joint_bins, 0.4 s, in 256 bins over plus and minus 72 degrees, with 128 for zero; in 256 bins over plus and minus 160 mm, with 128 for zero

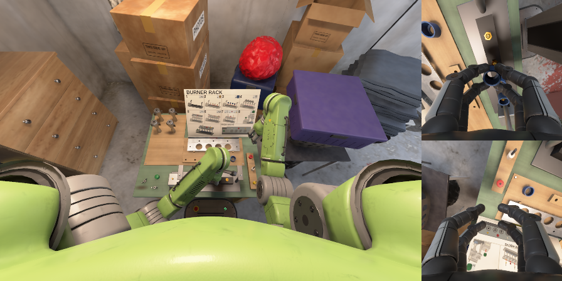R joints 7 -21 66 69 117 152 -1, 455 -247 154, 0 0 -100, -35 94 0, 22, tips 19 -19 146, 18 19 147, -18 19 147, -18 -19 146. L joints -49 -26 37 102 117 150 152, 271 -20 93, 1 1 -100, -96 27 -1, 7, tips 19 12 145, 18 -12 145, -18 -10 145, -18 10 145. Torso joints 784. Base. Head 0 62. Camera 96 -1 806, 47 0 -88, 0 -100 0

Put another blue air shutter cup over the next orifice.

128 128 128 128 128 128 128 44 128 128 128 128 128 128 128 128 128 128 128 128 125 132 117 130 137 117 140 0 128 128 128 129 129 127 129 128 128 129 129 129 128 128 128 128 128 128
